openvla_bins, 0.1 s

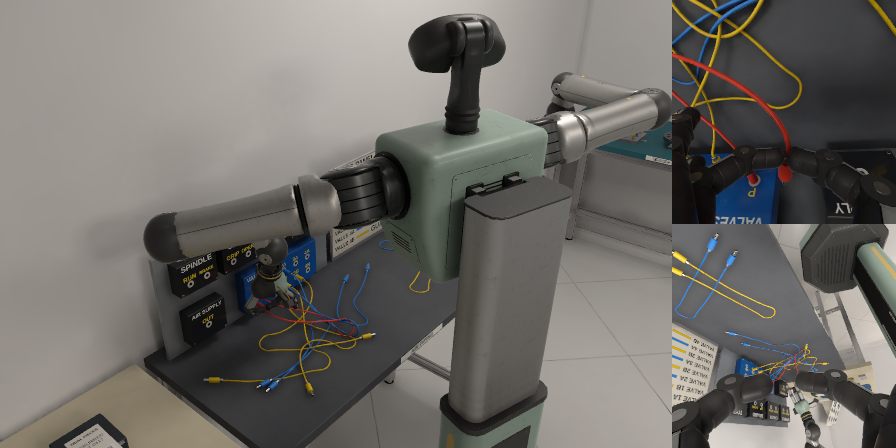R 518 -122 1777, -51 84 19, 39 43 -82, 16, tips 0 -18 129, 23 101 130, 0 16 131, -23 102 129. L -183 225 1597, -14 71 69, -81 33 -49, 2, tips 0 12 130, 23 -77 145, 0 -8 131, -23 -78 145. Base. Camera 1077, -2 -88 -47

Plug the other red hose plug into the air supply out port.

128 128 128 128 128 128 33 128 128 128 128 128 128 128 128 128 128 128 128 112 138 122 127 118 122 1 128 128 128 128 128 128 128 128 128 128 128 128 128 128 128
